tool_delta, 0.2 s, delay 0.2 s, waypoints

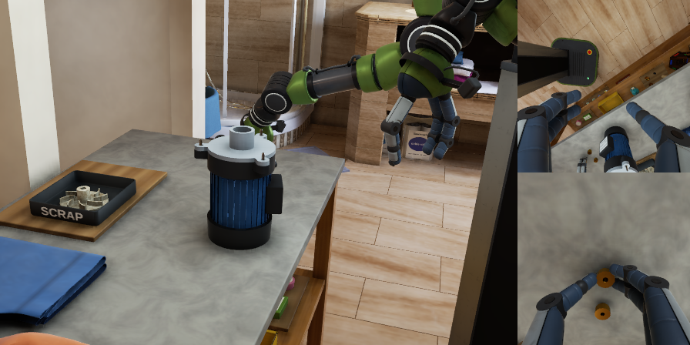R 12 564 1343, 0 100 0, 69 0 -72, 17, tips 0 -17 146, 12 16 147, -12 18 147. L 247 304 840, 0 100 0, -85 0 -53, 63, tips 0 41 145, 12 -39 146, -12 -40 146. Base. Camera 588, 1 38 92, 100 -4 0

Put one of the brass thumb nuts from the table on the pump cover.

R453495413500500485485t500510496i500493498m500490496 L501499500500500500501t500500500i500500500m500500500 B500500500
